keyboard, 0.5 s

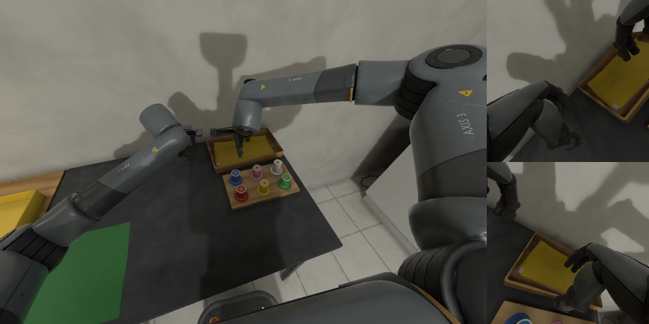R -14 457 489, 0 100 1, -7 0 100, 60, tips 17 9 124, 27 85 124, 6 85 125, -13 40 67. L -199 454 473, -1 100 0, 7 0 -100, 59, tips 17 -9 124, 27 -85 125, 6 -85 124, -13 -40 67. Base. Head -12 48. Camera 553, 0 74 67, 100 0 0

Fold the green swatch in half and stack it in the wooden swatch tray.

R> a46 s67 e7 x1 L> a47 f1 s44 e7 x1
